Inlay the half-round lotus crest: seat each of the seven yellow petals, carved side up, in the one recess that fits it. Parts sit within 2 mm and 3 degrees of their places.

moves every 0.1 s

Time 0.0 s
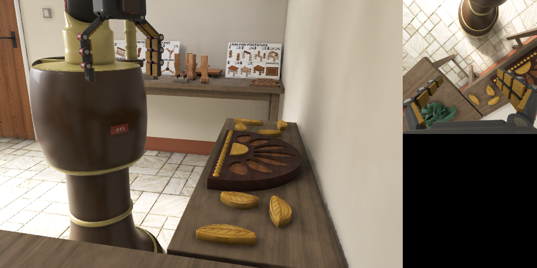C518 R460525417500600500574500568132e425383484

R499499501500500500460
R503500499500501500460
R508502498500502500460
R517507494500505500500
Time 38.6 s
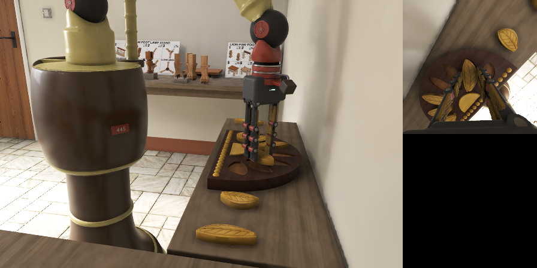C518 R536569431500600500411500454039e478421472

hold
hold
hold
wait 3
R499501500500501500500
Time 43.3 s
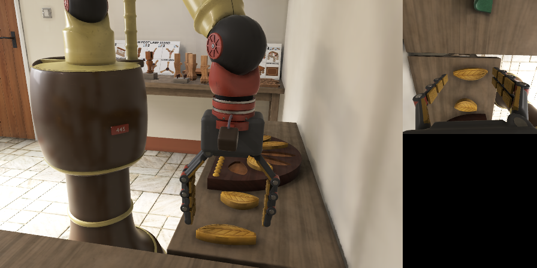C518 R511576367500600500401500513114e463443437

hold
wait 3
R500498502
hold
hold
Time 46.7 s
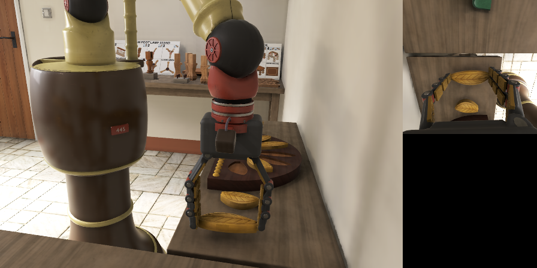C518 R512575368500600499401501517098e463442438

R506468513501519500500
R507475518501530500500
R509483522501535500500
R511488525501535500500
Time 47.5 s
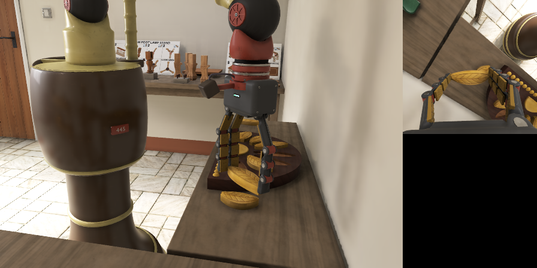C518 R521565388500600499458501591098e467428450

R511498527501535500500
R512498526500535500500
R511499527500536500500
R511498527500536499500
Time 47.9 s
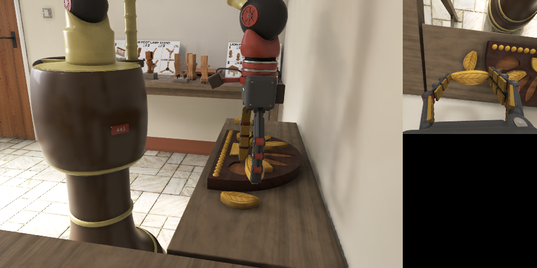C518 R526565399499600499511501599098e470426455

R511499527501535499500
R512497526501535499500
R511498526501535500500
R511499526500535500500
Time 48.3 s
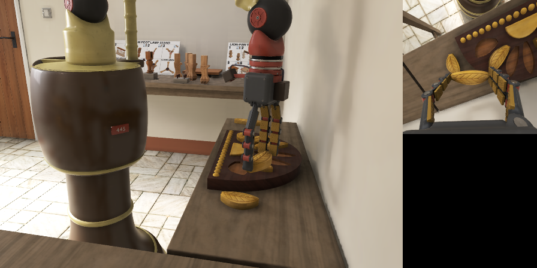C518 R532565410500600499559501581098e473423461

R512498526500536500500
R511498527500536500500
R511498527501535499500
R511499526500535499500
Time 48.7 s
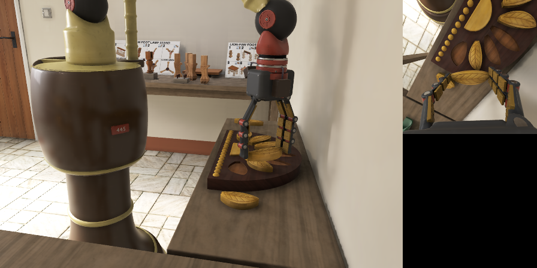C518 R537565422499600499592501539098e476422467

R512498525500536499500
R511499527501535500500
R511500527501535499500
R511502526500535499500
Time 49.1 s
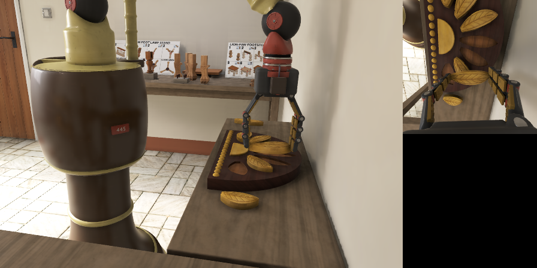C518 R542565433499600499599500487098e479421473

R510504523500533500500
R509506521501530500500
R507509516501525499500
R504509510500520499500
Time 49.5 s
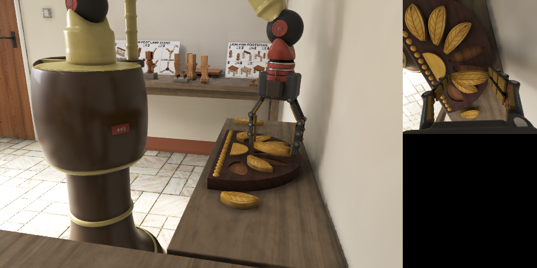C518 R546569441499600500585501448098e483423477

R501507505500513499500
R500505503500506499500
R499503502500502500500
R499501501
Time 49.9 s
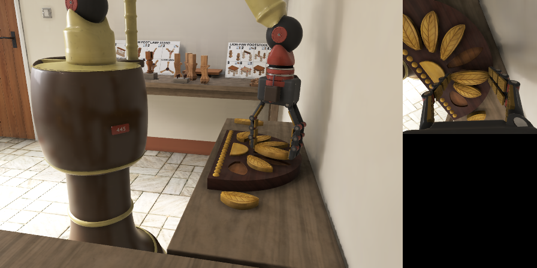C518 R547572442499600500580500440098e484425477

hold
hold
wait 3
R498498499500501500500
hold
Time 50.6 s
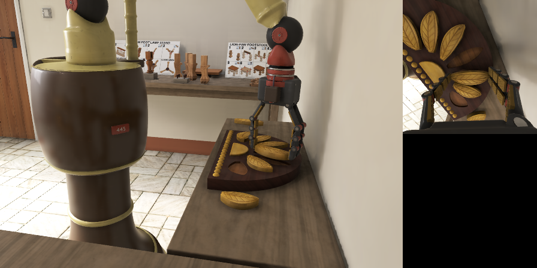C518 R547572442499600500580501440098e484425477

Re505500497
hold
hold
hold
hold
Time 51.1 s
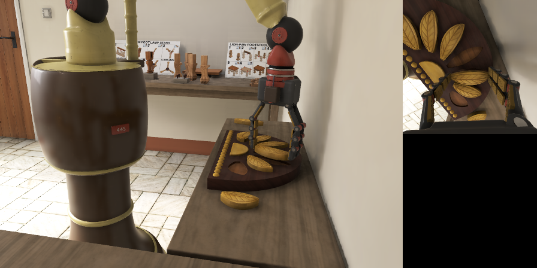C518 R547572442499600500580501440098e485425477

hold
R498501501500499500500
R497503501
R498505501
R499504500
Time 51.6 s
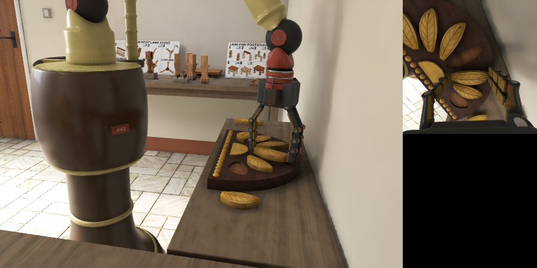C518 R546574442499600500580501440098e485426477

R498504500
R498504500
R498504500
R499503500
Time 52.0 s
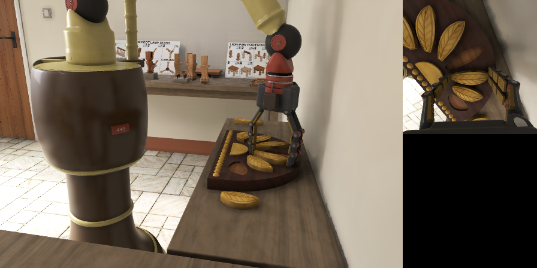C518 R546576442499600500580501440098e486427476

hold
hold
R499499500500500500510
R499499500500500500509
hold
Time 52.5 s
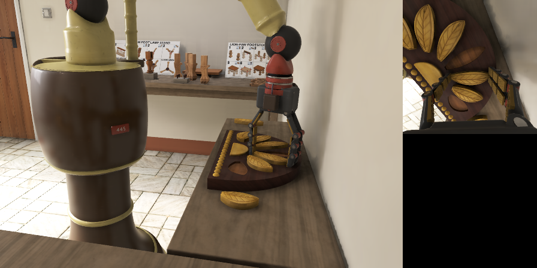C518 R546577442499600500580501440098e486428476

hold
hold
hold
hold
R498498501
